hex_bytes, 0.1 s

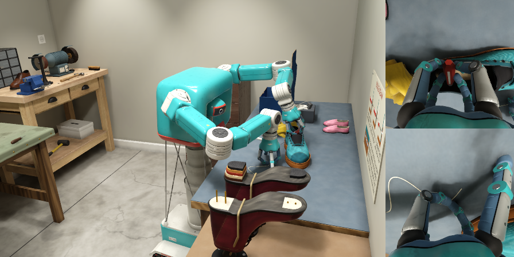R 286 670 1247, 0 100 0, 100 0 -5, 0, tips 0 -5 110, 93 0 112, 0 5 110, -93 0 112. L 449 584 1390, 39 92 2, 45 -18 -87, 22, tips 0 16 122, 18 0 124, 0 -19 122, -19 0 121. Base. Camera 668, -2 36 93, 100 6 0

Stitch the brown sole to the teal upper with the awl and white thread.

8008007CE800800800FFD8008008007F080080D800800800800800800800800800800800800F24800800800800800800800800800800800800800800800
